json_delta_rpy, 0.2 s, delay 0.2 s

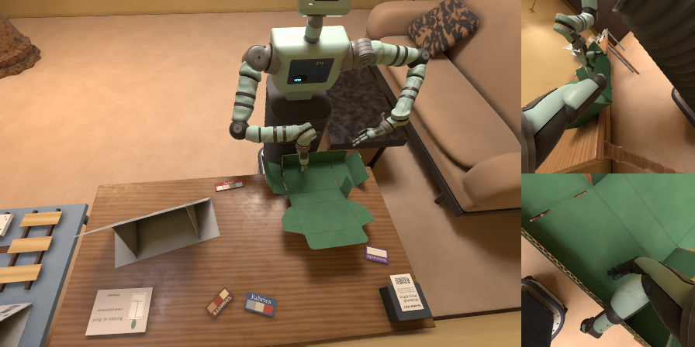R 353 -36 802, -43 -2 -90, 90 2 -44, 81, tips 14 -7 102, 18 88 105, 3 89 105. L 283 305 820, 7 -19 -98, -30 93 -20, 34, tips 45 -78 58, 23 -121 82, 4 -129 85. Base. Camera 1025 -322 1769, -54 7 -84, 10 99 2

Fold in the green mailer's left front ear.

{"right": {"middle": {"middle_x": 0.3, "middle_y": 0.8, "middle_z": -1.1}}, "left": {"position": {"x": 17.9, "y": -21.2, "z": -7.8}, "rotation": {"roll": 0.7, "pitch": 0.4, "yaw": -0.3}}}
